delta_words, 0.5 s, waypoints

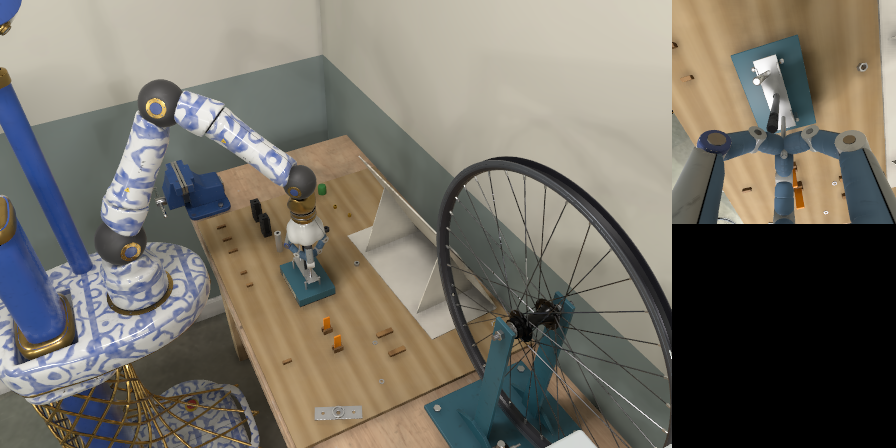R -109 1012 1021, 1 100 6, 94 1 -35, 1, tips 0 -8 132, 7 4 132, -8 5 132. Base. Camera 1140, -3 66 75, 100 4 0

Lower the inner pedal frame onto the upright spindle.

R right 0 tipaway 0 close 1t500510493i485493488m516492486 B500500500
